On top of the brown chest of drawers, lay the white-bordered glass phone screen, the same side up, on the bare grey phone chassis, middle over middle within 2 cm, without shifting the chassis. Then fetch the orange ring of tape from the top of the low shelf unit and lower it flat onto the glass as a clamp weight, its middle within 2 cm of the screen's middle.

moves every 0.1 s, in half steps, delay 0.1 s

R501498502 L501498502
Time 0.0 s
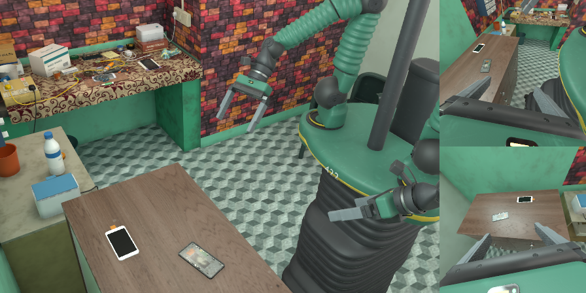C536 R514673516456572446424503565110e612585552 L583684436443567548576520562110e642584456

B499499502
B497495507
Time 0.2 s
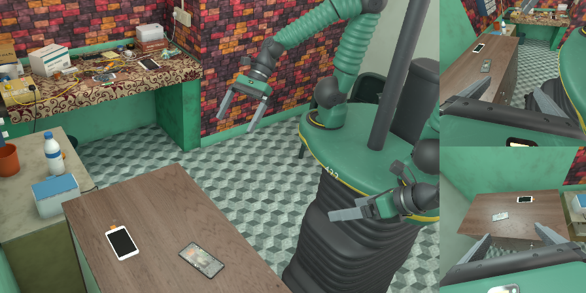C536 R514673516457572446424503565110e611585552 L583684436443567548576520562110e643584456

B495491515
B492486523
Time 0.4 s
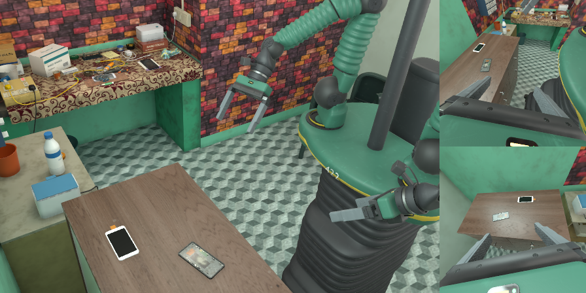C536 R514673515457572446423503564110e611585553 L584684436442566547575520563110e643584457

B490481530
B487477536
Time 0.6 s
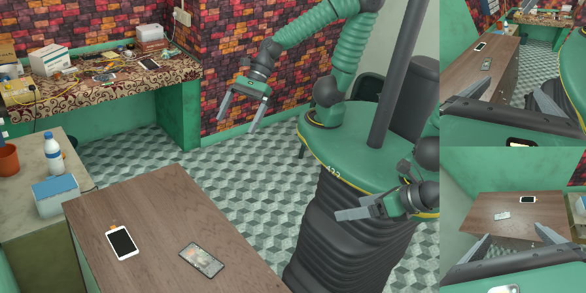C536 R515673513460572444420502560110e609585557 L588684439440566544571520567110e646584464

B485473543
B483469550
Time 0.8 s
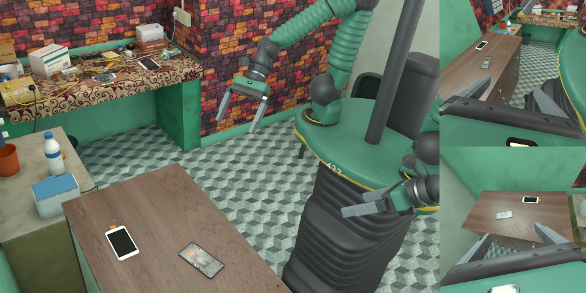C536 R515673513463572442417503556110e607585560 L592684442438567541568520570110e648584467

B482465556
B480462561
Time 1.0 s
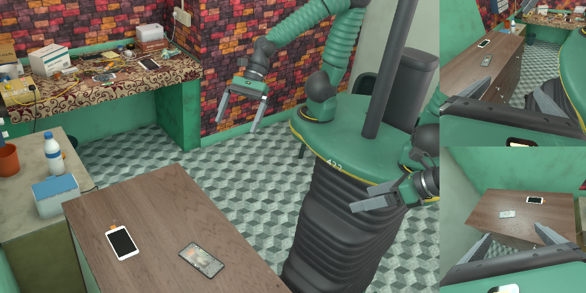C536 R515673512468572439413503549110e604585565 L598684447434567536562520576110e651584476

R499498504 L499496504 B478458565
B477456570
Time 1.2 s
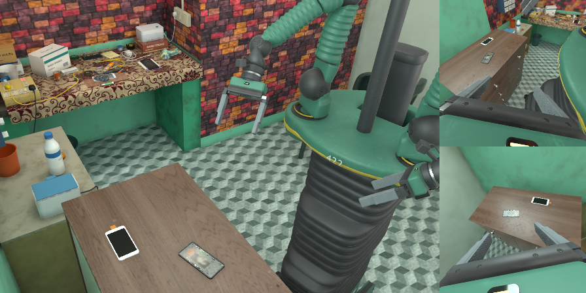C536 R516673510475572436408503538110e596585575 L606684456431566528552520583110e656584494

B477453574
B476451577
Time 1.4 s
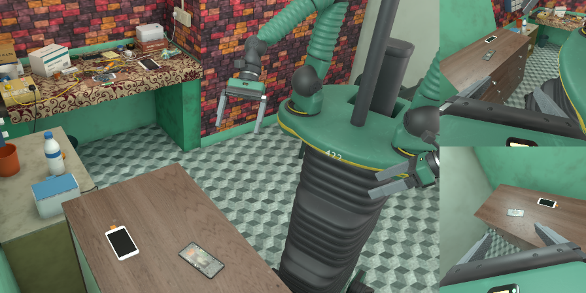C536 R517673508481572434405503530110e593585578 L611684462428566521545520587110e657584501

B474450579
B474449580
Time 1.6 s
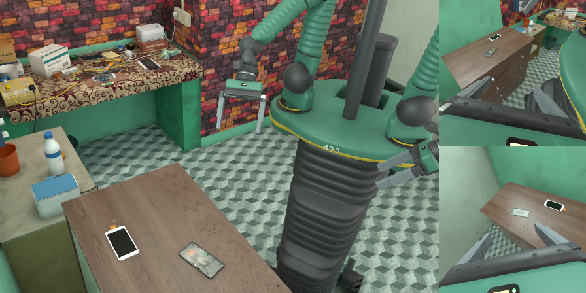C536 R518673506489572432402503518110e585585585 L617684472426566513534521592110e658584516

B474448581
B474448582
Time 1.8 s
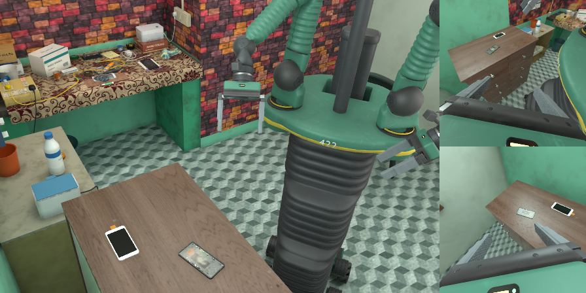C536 R519673505498572431400503506110e576585591 L622684483425566503523521595110e657584531

B474448582
B475449581
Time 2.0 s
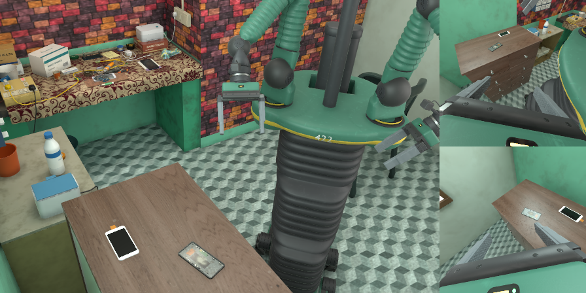C536 R521673503507572431400503493110e566585596 L625684495425566494510521597110e654584547

B475450578
B476452576
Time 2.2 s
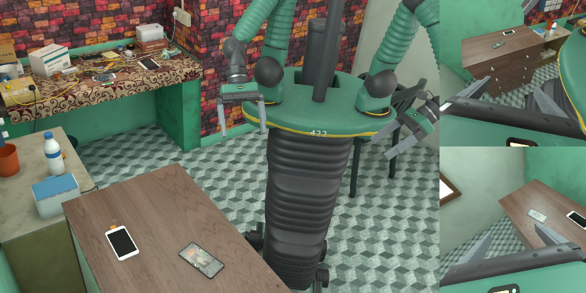C536 R523673502517572433402503478110e551585601 L627684509427566482495521598110e647584569

B477454573
B478456569
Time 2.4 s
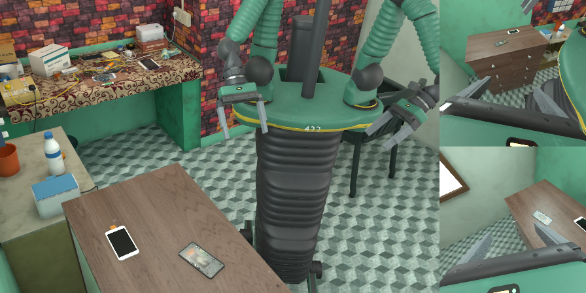C536 R524673500525572435406503467110e542585602 L627684520430566474484521597110e640584581

B479459565
B480463560
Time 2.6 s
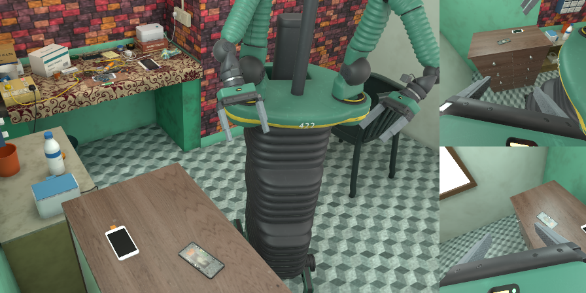C536 R525673500530572438408503460110e537585603 L627684527432566469477521595110e637584587

B482466554
B484470548
